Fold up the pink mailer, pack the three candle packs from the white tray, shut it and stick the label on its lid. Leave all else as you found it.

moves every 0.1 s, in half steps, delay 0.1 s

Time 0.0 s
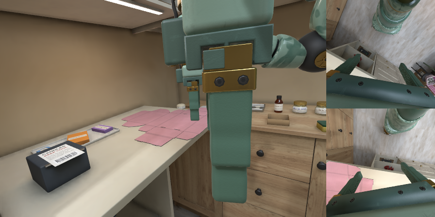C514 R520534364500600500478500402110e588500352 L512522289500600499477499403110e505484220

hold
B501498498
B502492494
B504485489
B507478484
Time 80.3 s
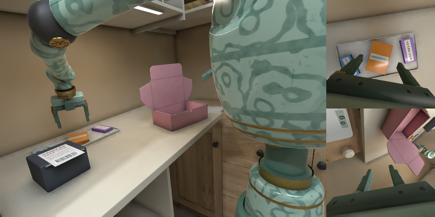C514 R555524505414552497485470406046e655486458 L400550420486596525587500549096e445472350

R463488476532436450500
R463486474530438450500
R467486478530442450500
R469486482530444450500
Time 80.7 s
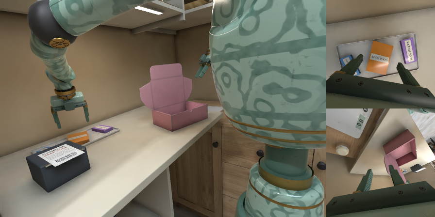C514 R548522501447582479527493404046e635475468 L400551420486596525587500549096e445472350

R473484483528448455500
R483488489517468473500
R496496496505490490500
hold
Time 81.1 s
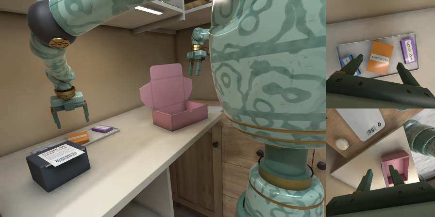C514 R542519498481597484558498418046e615466469 L400551420486596525587500549096e445472350

hold
hold
hold
L500498498
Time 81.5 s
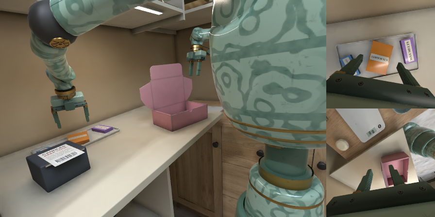C514 R543519498482597484558497419046e615465469 L400551420486596525587500549096e445472350

hold
hold
hold
L504538494498502498500
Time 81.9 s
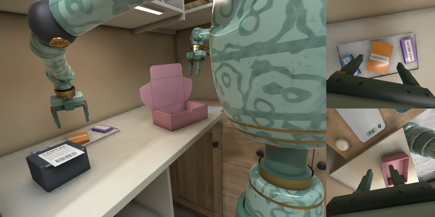C514 R543519498482597484558497419046e615466469 L400550420486596525587500549096e445472350

L507574488494502498500
L506574492496500498500
L502554498
L502538500
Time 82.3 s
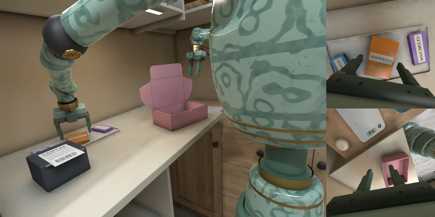C514 R543519498482597484558497419046e615466469 L401564419488597523587500549096e448479354

L500524500
L500512500
hold
hold
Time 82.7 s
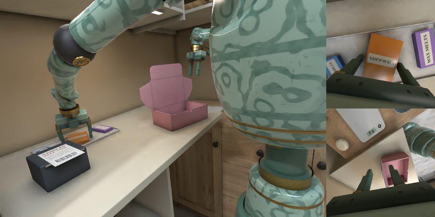C514 R543519498482597484558497419046e615466469 L401569419488597523587500549096e450483358

L500498498500500500496
hold
L500498500500500500496
hold
